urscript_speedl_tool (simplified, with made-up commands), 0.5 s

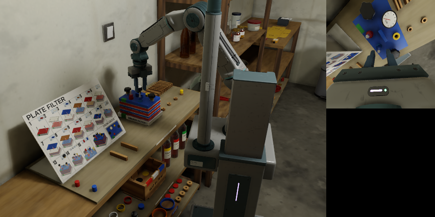R -114 636 1372, -1 100 1, 86 1 51, 32. Base. Camera 833, 0 48 88, 100 0 0

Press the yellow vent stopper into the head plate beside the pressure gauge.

speedl(in_tool([0.081, 0.192, -0.003, 0.01, 0.00, -0.14]), a=5)
rq_move(180)
set_base([0.000, 0.000, 0.000])
